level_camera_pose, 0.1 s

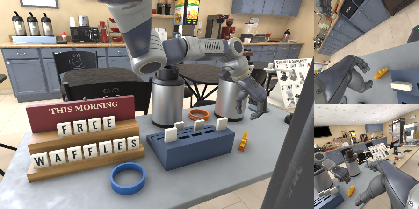R 476 125 370, -53 58 62, 58 -28 77, 96, tips 15 -12 123, 21 106 124, 4 106 125, -13 107 122, -28 104 102. L 332 276 596, 5 97 25, -81 -11 57, 29, tips 15 -24 124, 23 -69 126, 6 -69 125, -10 -40 66, -21 -39 60. Base. Camera 1173, 1 39 92, 100 -2 0
R619531342447558562558472577096t500500500i500500500m500500500r500500500l500500500 L583569399505597525419489557029t500500500i500500500m500500500r500500500l500500500 B500500500

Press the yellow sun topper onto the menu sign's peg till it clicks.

L587579400506596526417490555030m500501500r500500499
